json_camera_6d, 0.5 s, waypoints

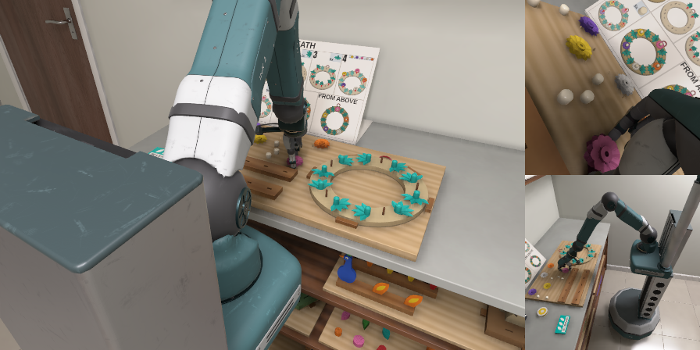R 91 -47 1070, 11 83 54, 18 -55 81, 28, tips 15 17 124, 15 76 125, 6 44 70. Base. Camera 595, -3 -83 -56
{"arm": {"position": [0.091, -0.047, 1.070], "rotation": [-0.977, -0.004, 0.212, 0.179, -0.553, 0.814], "gripper": 0.028, "thumb": [0.015, 0.017, 0.124], "index": [0.015, 0.076, 0.125], "middle": [0.006, 0.044, 0.070]}, "base": [0.000, 0.000, 0.000]}

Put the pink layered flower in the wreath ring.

{"arm": {"position": [0.090, -0.053, 1.065], "rotation": [-0.977, -0.005, 0.215, 0.182, -0.553, 0.813], "gripper": 0.013, "thumb": [0.015, 0.024, 0.123], "index": [0.015, 0.070, 0.124], "middle": [0.006, 0.044, 0.065]}, "base": [0.000, 0.000, 0.000]}
